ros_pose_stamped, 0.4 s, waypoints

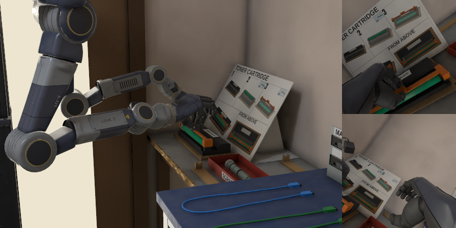R 471 -56 185, 71 30 -64, 63 14 76, 45, tips 15 17 125, 21 77 125, 4 77 125, -13 77 122, -28 79 109. L 555 207 82, 12 -7 -99, -99 0 -12, 7, tips 15 -35 124, 20 -57 126, 4 -58 125, -13 -58 122, -28 -54 109. Base. Camera -38 -1297 557, 30 92 -26, 95 -32 -1
right_pose: {position: {x: 0.4709, y: -0.0557, z: 0.1852}, orientation: {x: 0.542, y: 0.726, z: 0.366, w: 0.214}}
right_gripper: {position: 0.0447}
right_thumb: {thumb_x: 0.0149, thumb_y: 0.0170, thumb_z: 0.1247}
right_index: {index_x: 0.0209, index_y: 0.0766, index_z: 0.1252}
right_middle: {middle_x: 0.0039, middle_y: 0.0769, middle_z: 0.1255}
right_ring: {ring_x: -0.0129, ring_y: 0.0770, ring_z: 0.1215}
right_little: {little_x: -0.0276, little_y: 0.0793, little_z: 0.1093}
left_pose: {position: {x: 0.5550, y: 0.2071, z: 0.0815}, orientation: {x: -0.703, y: 0.708, z: -0.069, w: 0.017}}
left_gripper: {position: 0.0069}
left_thumb: {thumb_x: 0.0146, thumb_y: -0.0355, thumb_z: 0.1239}
left_index: {index_x: 0.0204, index_y: -0.0568, index_z: 0.1259}
left_middle: {middle_x: 0.0037, middle_y: -0.0579, middle_z: 0.1252}
left_ring: {ring_x: -0.0131, ring_y: -0.0581, ring_z: 0.1221}
left_little: {little_x: -0.0278, little_y: -0.0536, little_z: 0.1091}
base: {forward: 0.0000, left: 0.0000, turn_left: 0.000}

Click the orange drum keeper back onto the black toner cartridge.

right_pose: {position: {x: 0.4705, y: -0.0557, z: 0.1857}, orientation: {x: 0.542, y: 0.726, z: 0.366, w: 0.214}}
right_thumb: {thumb_x: 0.0151, thumb_y: 0.0172, thumb_z: 0.1247}
right_index: {index_x: 0.0209, index_y: 0.0759, index_z: 0.1252}
right_middle: {middle_x: 0.0039, middle_y: 0.0761, middle_z: 0.1254}
right_ring: {ring_x: -0.0128, ring_y: 0.0771, ring_z: 0.1215}
right_little: {little_x: -0.0277, little_y: 0.0786, little_z: 0.1093}
left_pose: {position: {x: 0.5548, y: 0.2073, z: 0.0823}, orientation: {x: -0.703, y: 0.708, z: -0.067, w: 0.016}}
left_gripper: {position: 0.0081}
left_thumb: {thumb_x: 0.0146, thumb_y: -0.0344, thumb_z: 0.1239}
left_index: {index_x: 0.0206, index_y: -0.0580, index_z: 0.1259}
left_middle: {middle_x: 0.0037, middle_y: -0.0590, middle_z: 0.1253}
left_ring: {ring_x: -0.0131, ring_y: -0.0591, ring_z: 0.1222}
left_little: {little_x: -0.0278, little_y: -0.0545, little_z: 0.1091}
